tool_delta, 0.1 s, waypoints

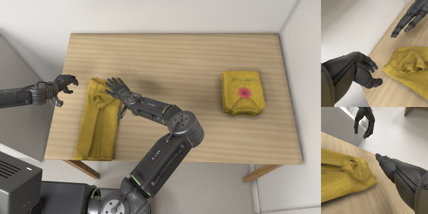R -236 1070 533, -22 95 23, -59 -32 74, 25, tips 46 87 63, 23 120 81, 4 129 86, -15 122 82, -34 103 72. L -436 1024 560, 10 98 19, -46 21 -86, 26, tips 13 -20 105, 18 -59 106, 3 -58 106, -11 -59 102, -23 -61 91. Base. Camera 1952, -3 91 41, 100 4 0

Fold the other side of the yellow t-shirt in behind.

R536510530490508478501t500500500r500500500l500500500 L497524490501501502501t499500500i500500500m500500500r500500500l500500500 B500501499
